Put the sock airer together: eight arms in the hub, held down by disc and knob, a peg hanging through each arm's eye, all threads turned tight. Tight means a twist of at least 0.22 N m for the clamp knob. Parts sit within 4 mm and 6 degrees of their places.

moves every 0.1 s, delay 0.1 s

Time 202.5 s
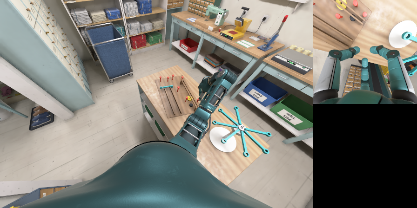C556 R577641362506600502532500405030t500477652i520512653m480512652e543614298 E503555

B501500582
R500500500 B501500582
B500500580
B500500577
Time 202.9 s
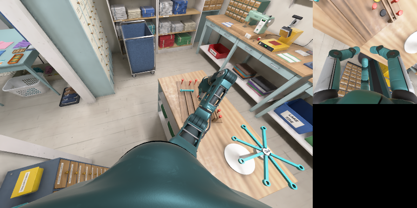C556 R577641362506600502532500405030t500477652i520512653m480512652e543614298 E503555

B500500573
B500500567
B500500559
R501500499 B500500551
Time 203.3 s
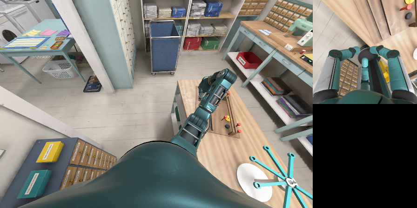C556 R578641362506600502532500405030t500477652i520512653m480512652e543614298 E503555

B500500543
B501500533
B501500523
R501500500 B500500512
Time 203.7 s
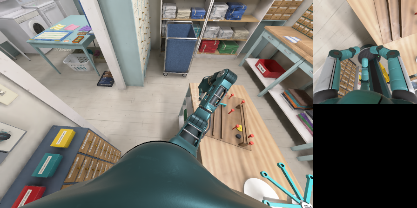C556 R578641361506600502532500405030t500477652i520512653m480512652e543614298 E503555

R502500499 B502500504
B510500500
B520500501
B531500503
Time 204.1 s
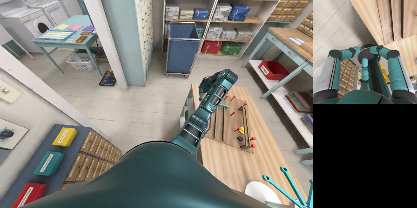C555 R578640362506600503532501405030t500477652i520512653m480512652e543614300 E503555

B541500505
B550500506
B557500506
B562500507
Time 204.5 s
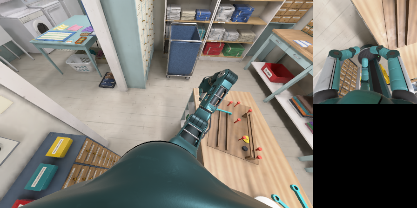C556 R578641361506600503532500405030t500477652i520512653m480512652e543614298 E503555

B566500507
B568501507
B568501506
B566500505
